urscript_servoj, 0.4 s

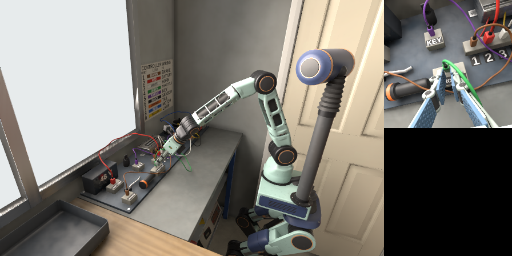R joints -22 19 8 109 -45 27 64, 584 214 79, 58 0 -82, 0 -100 0, 12. Torso joints 231. Base. Camera 87 1017 678, 35 -85 -40, -92 -39 3
servoj([-0.3790, 0.3319, 0.1419, 1.9013, -0.7786, 0.4739, 1.1220])
rq_move(233)
set_torso([0.231])
set_base([0.000, 0.000, 0.0000])

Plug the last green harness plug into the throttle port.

servoj([-0.3898, 0.3464, 0.1276, 1.9070, -0.7999, 0.4570, 1.1462])
rq_move(255)
